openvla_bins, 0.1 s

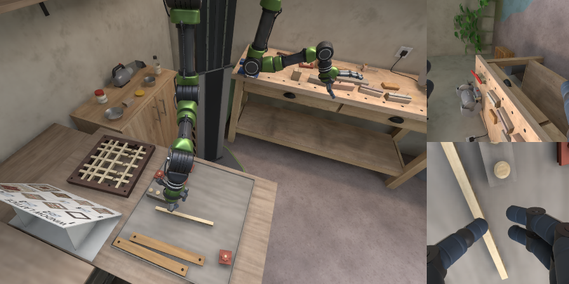R -142 247 827, 0 57 82, 45 -73 51, 19, tips 0 -19 146, 12 17 146, -12 17 147. L 689 -288 1041, 85 50 16, -43 50 75, 126, tips 0 75 145, 12 -74 147, -12 -74 147. Base. Camera 882, 4 -66 -75

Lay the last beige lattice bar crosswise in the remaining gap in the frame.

135 137 128 129 122 121 38 128 128 128 128 128 128 128 128 128 128 128 128 128 128 128 255 128 128 128 128 128 128 128 128 128 128 128 128
